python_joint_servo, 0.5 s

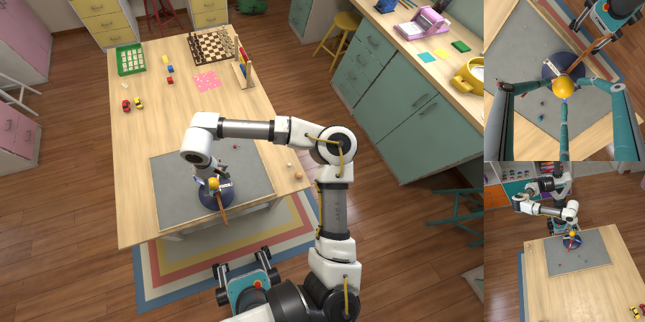R joints 131 23 -103 92 -67 86 141, 546 15 171, 0 0 -100, -25 97 0, 62, tips 0 -38 199, 33 18 199, -33 19 199. Torso joints 155. Base. Camera 264 -23 926, 40 -13 -91, -31 -95 0
arm.servo_j([2.282, 0.397, -1.804, 1.602, -1.168, 1.510, 2.460])
arm.gripper.move(0.062)
arm.move_thumb(0.000, -0.038, 0.199)
arm.move_index(0.033, 0.018, 0.199)
arm.move_middle(-0.033, 0.019, 0.199)
torso.move(0.155)
base.move(0.000, 0.000, 0.000)

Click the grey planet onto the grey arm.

arm.servo_j([2.294, 0.394, -1.795, 1.589, -1.156, 1.527, 2.452])
arm.gripper.move(0.063)
